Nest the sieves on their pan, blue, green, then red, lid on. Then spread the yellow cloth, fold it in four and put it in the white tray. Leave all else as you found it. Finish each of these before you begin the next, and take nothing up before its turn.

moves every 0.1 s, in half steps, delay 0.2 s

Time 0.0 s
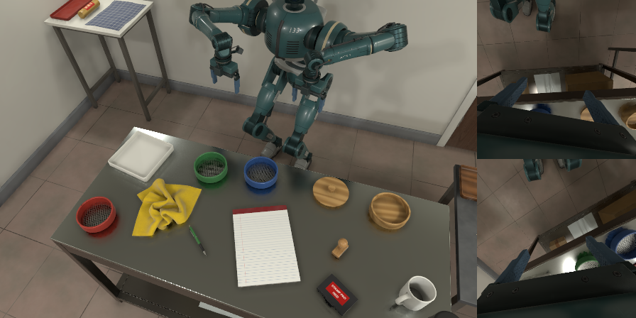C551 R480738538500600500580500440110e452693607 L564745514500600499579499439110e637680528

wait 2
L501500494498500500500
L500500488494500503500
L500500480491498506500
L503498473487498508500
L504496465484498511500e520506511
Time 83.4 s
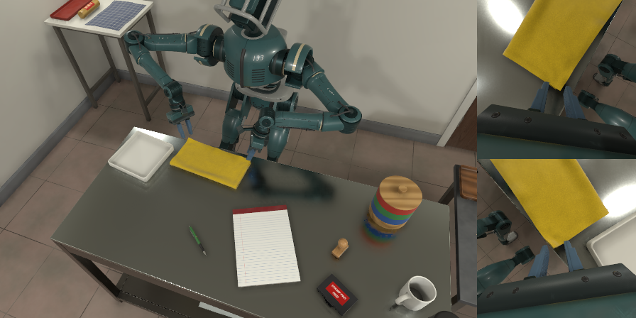C551 R433780509515593468424490435030e380708584 L501778476465594492504510599030e595730476

R487484482504536495500e505486489 L524464458508464501500
R487490482502536496500 L534462451503464500500
R489496481499536498500 L540462447500464503500
R490500480494536499500 L545464443498464504500
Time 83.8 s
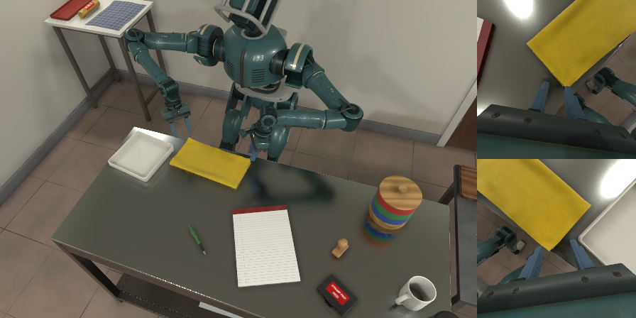C551 R430774505512595470410498457052e381704582 L504770468468594491477501597030e596727476

R493502480494536499500 L547464439497462502500
R492502481496536501500 L549462438497462502500
R490502480496536501500 L550464440495464503500
R490502480496536501500 L550464442495464503500
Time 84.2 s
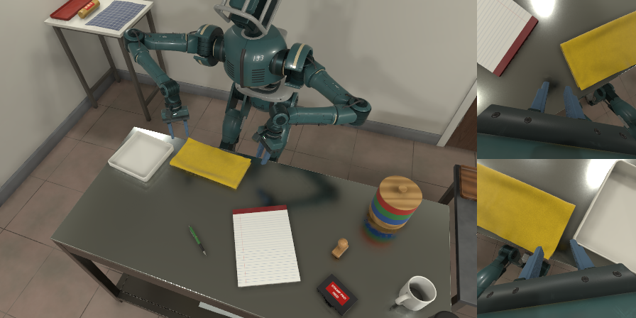C551 R428774501505594465401499484052e382703579 L514762456470594482451501587030e603724480

R490502483496536501500e509492474 L549462441497464502500
R490502483496536501500e509490474 L547462439497462502500
R492500481494536502500 L549464441497462502500
R490502483496536501500 L548464444497464502500
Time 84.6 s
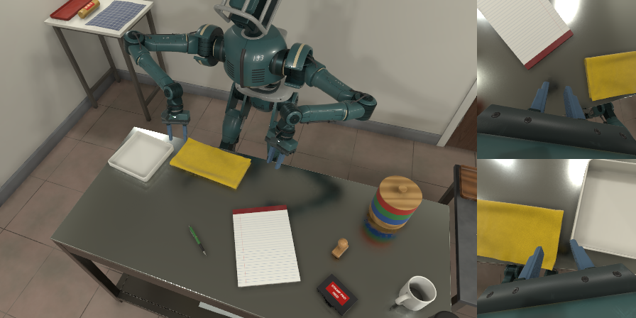C551 R426774497495592462401499511052e383702574 L525753443474592472429501570030e608721483

R491502484496532501500 L544468449497468502500
R493502487496526501500 L536474457497474502500
R497500492497516500500 L521484475498484501500
L509494491
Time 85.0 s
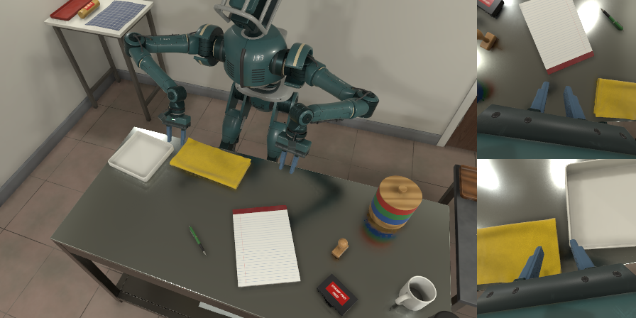C551 R424775493484591462407499537052e385702568 L535746431480591464413500549030e609719484

hold
R500500500
hold
hold
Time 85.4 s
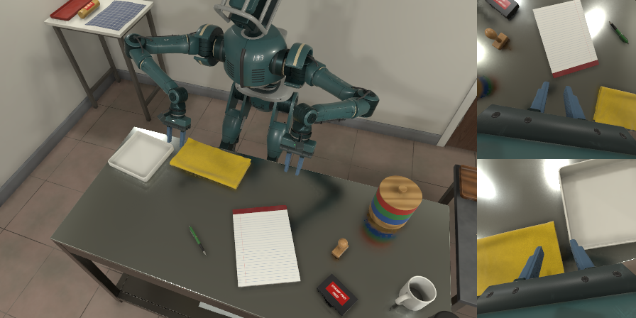C551 R424775492482591462410500544052e386702566 L539744427482591462409500542030e609719484

hold
R511524495500500500490
R520548490
R517554490e512518465
R509548496
R504544499
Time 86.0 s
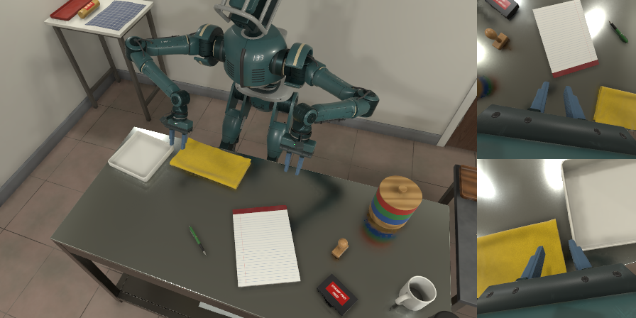C551 R426780491482591462410500543043e387704563 L539744427482591462410500543030e609719484

R500540500500500500489
R500524500
R500510500500500500490
R498510501500500500490
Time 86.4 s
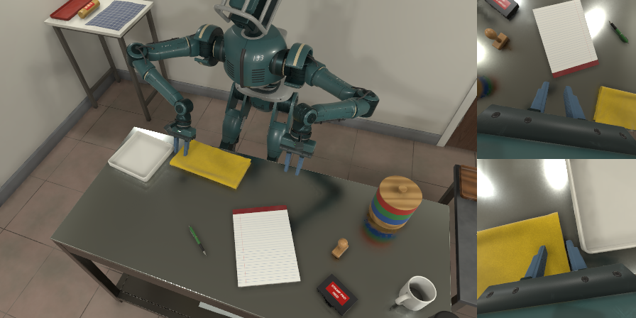C551 R427790490482591462410500544034e388709559 L538744427482591462410500543030e609719484

R497510502501500502490
R497508502503500500490
R498508504503500500492
R497508502503502500494 L499500498
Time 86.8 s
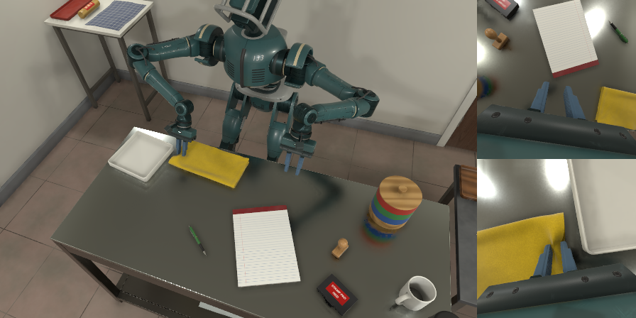C551 R427790490482590461410501543015e388709559 L539744428482591462410500543030e609719484

R497510502503502500495
R497508502503500500495
hold
hold
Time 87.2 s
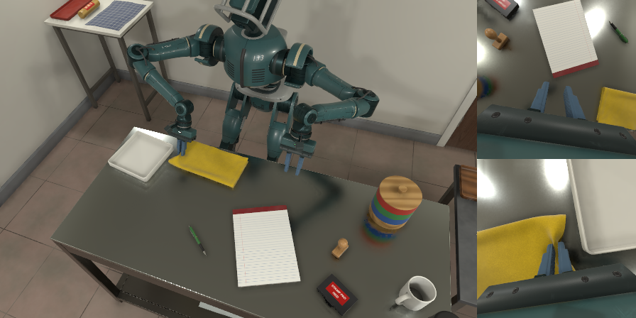C551 R427790490482590461410501544008e388709559 L539744427482591462410500543030e609719484

R510480497
R525450490501500502500e514468485
R541428478498498501500e521456478
R553420472497494500500e526456474
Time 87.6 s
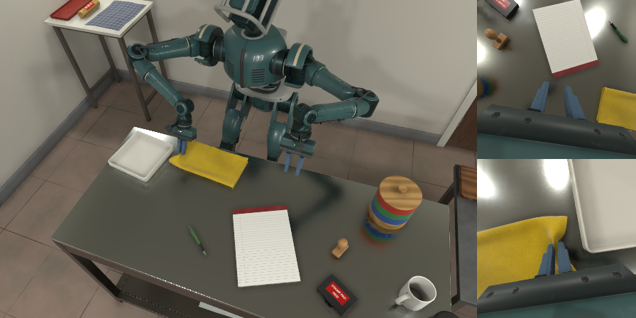C551 R429787490482591462410500544007e388708558 L538744427482591462410500543030e609719484

R561426469496488501500
R569432466494484502500
R577444463492480503500
R583456458492478503500e547474452
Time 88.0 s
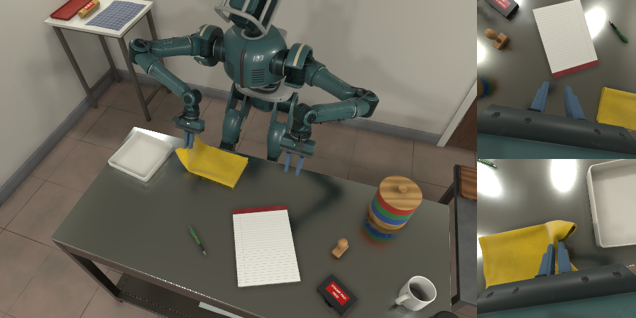C551 R441771484484589458407500538007e393699553 L538744427482591462410500543030e609719484

R586480456492480503500e552486446
R588504454492480503500e554502442
R585530457493482500500e554518442
R581544459493484500500
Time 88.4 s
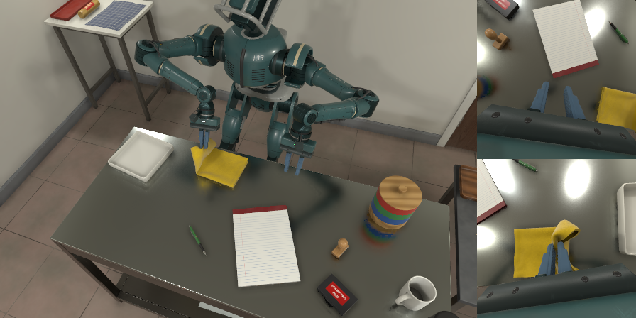C551 R459764475488587452403500523007e404694542 L538744427482591462410500543030e609719484

R575552464496484501500
R572556466496486501500
R556552472496490501500
R539544479497492500500
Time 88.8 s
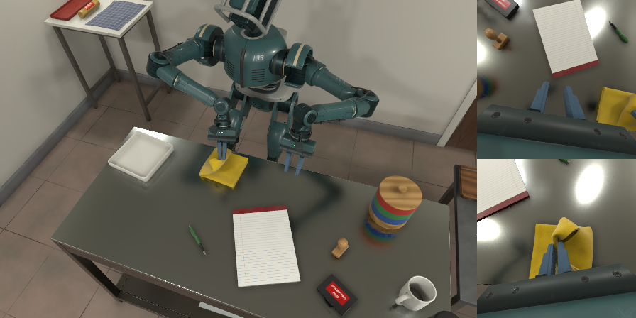C551 R477773466494585447401500511006e416700530 L538744427482591462410500543030e609719484

R525540487
R516536491e522518487
R509522496e514508492
hold
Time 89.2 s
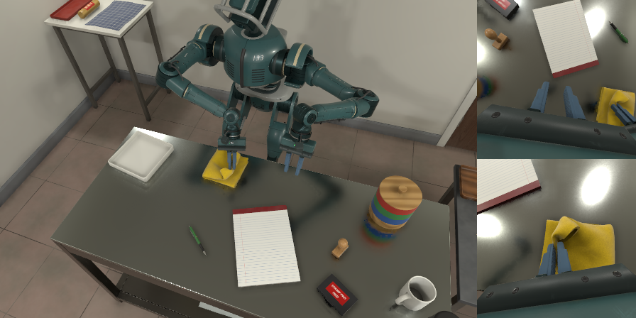C551 R485783462496584446400500507006e424708523 L538744427482591462410500543030e609719484

R501502502
hold
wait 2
R503500498500500500530
R508502494
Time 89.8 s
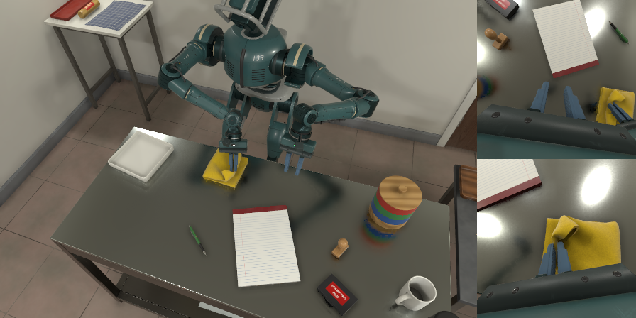C551 R486785462496584446400500507006e426709522 L538744427482591462410500543030e609719484

R513502493
R513500493
R517500490
R525498487
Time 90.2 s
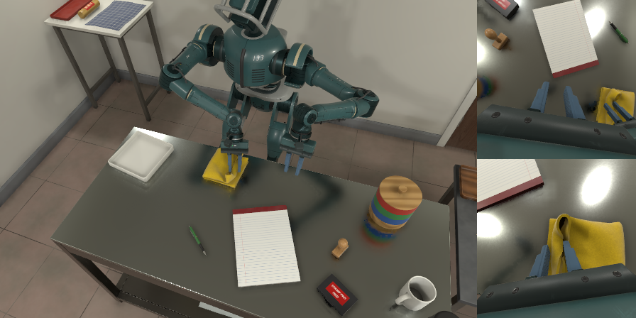C551 R488785461496584446400500507032e428709522 L538744427482591462410500543030e609719484

R531494485
R533484484
R522456489500504500500
R505430497497508500500
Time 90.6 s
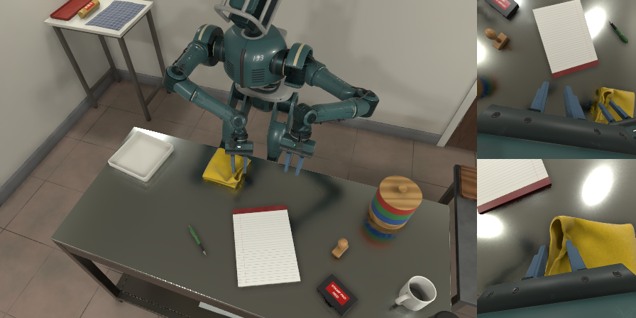C551 R493784459496584446400500507036e433710520 L538744427482591462410500543030e609719484

R469434515497514500500
R433452533498518501530e449454529
R415474546496522501500
R411490554492524503500
